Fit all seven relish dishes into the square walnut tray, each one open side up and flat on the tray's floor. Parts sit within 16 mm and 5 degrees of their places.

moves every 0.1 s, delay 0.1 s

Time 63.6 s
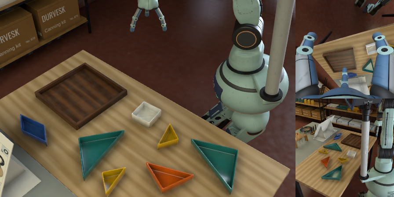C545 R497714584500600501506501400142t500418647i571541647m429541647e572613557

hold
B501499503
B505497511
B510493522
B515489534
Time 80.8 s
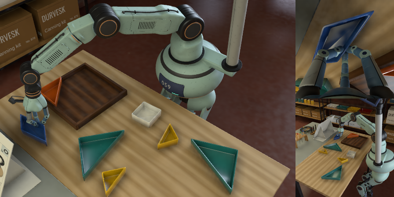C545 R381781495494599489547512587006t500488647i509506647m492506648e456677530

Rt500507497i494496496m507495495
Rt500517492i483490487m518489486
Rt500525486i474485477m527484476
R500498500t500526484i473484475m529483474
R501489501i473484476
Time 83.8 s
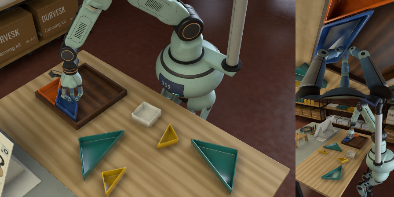C545 R413777526493599491568511573000t500489646i505504646m495504646e469645542

R500504499
hold
hold
R500501500t500513493i486491490m515490489
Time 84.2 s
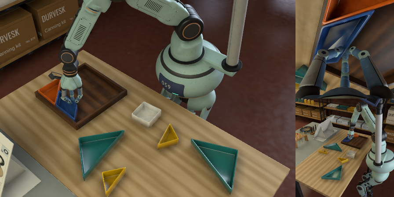C545 R413779526493599491568511573000t500489646i505504646m495504646e468646542

Rt500501500i499500500m501500500
R500500500t500498500i502501500m498501500
R501499501t500496500i503502500m497502500
Rt500490499i510505499m489505499
R500497500t500480499i516508500m483509500
R500489500t500485500
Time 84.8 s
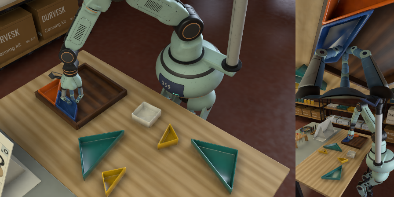C545 R413779526493599491568512573009t500484647i509507646m491507647e468646542

R501480496500498500500t500493500i510505501m490505500
R511473482498491502500
R521473466496483503500t500502500
R529482455494474504500m499500500
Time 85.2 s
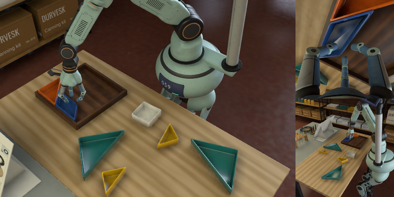C545 R415771523492599489563513576040t500470646i523514646m477514646e473640542

R532493450492468504500i501500500
R532499449491466504500
R531500449490466503500
R531502449490467501500
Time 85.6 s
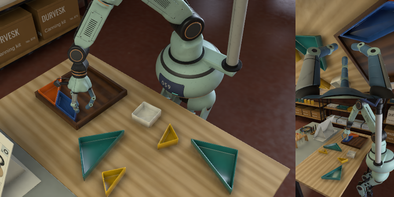C545 R428766502494597476524525594040t500472646i524514647m476514646e481635536

R529504451491470500500
R523507461493478500500
R515508475495486500500
R507505488
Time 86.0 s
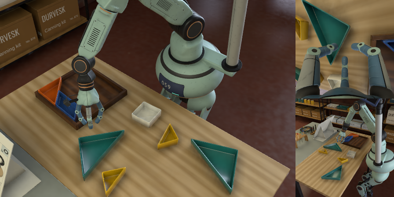C545 R441768482505594465484535592040t500472646i524514647m476514646e482638529

R502502496499498499500
hold
hold
R500508500t500504500i496498500m504498500
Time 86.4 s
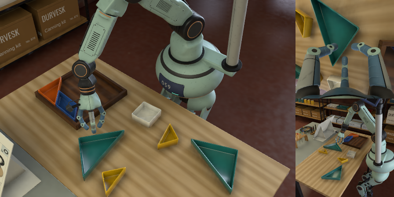C545 R442769479508593463478537590040t500472646i524514647m476514646e482640528

R500516500
R499522500t500504500i496498500m504498500
R499523499t500504500i496497500m504498500
R500520499t500504500i496497500m504498500
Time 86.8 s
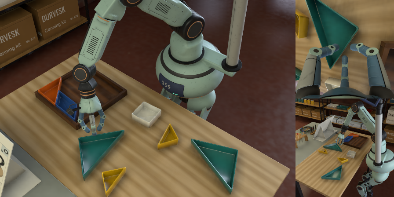C545 R442775479508593463478537590033t500475646i521512647m479512646e479643526

R501515499t500504500i496497500m504497500
R501508499t500504500i495498500m504497500
R500503499t500504500i495498500m504497500
Rt500504500i495498500m504498500
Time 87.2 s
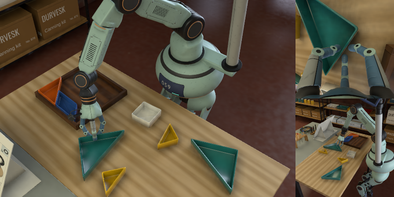C545 R443782478508593464478537590022t500480646i517509647m483510646e476648524

R500500499t500504500i495497500m504498500
Rt500504500i495497500m504498500
Rt500504500i495497500m504498500
Rt500504500i495497499m504497500
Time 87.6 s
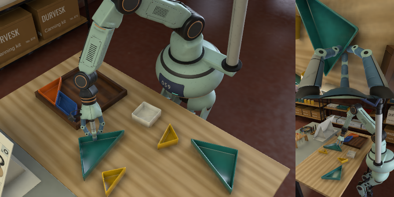C545 R443782478508593463478537590012t500485646i511507647m488507647e476648524

R500501499t500499500i494496499m505497500
Rt500499500i494495499m505497500
Rm505496499
Rt500506498i494495496m506495496
